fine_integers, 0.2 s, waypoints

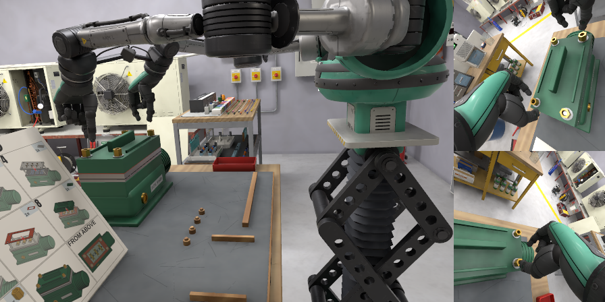R 594 -16 235, 0 -1 -100, 88 -47 0, 19, tips 15 23 124, 15 71 125, 6 44 74, -10 40 66, -21 39 59. L 641 188 232, 0 1 -100, -71 71 1, 19, tips 15 -23 124, 15 -71 125, 7 -44 74, -10 -40 66, -22 -40 59. Base. Camera 213 852 374, 16 -95 -27, -99 -15 -6
59392,-1637,23540,26895,16143,-109,1902,1495,2322,12390,1529,7095,12503,616,4354,7381,-995,4039,6580,-2149,3890,5938,64102,18795,23239,11980,-29041,-126,1908,1502,-2333,12430,1527,-7098,12492,663,-4384,7355,-1031,-4031,6559,-2153,-3975,5863,0,0,0

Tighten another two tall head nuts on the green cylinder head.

60984,-1672,23553,25546,18197,-110,1907,1513,2323,12391,1507,7064,12506,581,4368,7326,-999,4028,6578,-2124,3906,5919,62072,18795,23263,14201,-28007,-98,1922,1567,-2325,12398,1523,-7140,12499,660,-4391,7334,-1034,-4032,6555,-2161,-3874,5956,-8,-12,-5
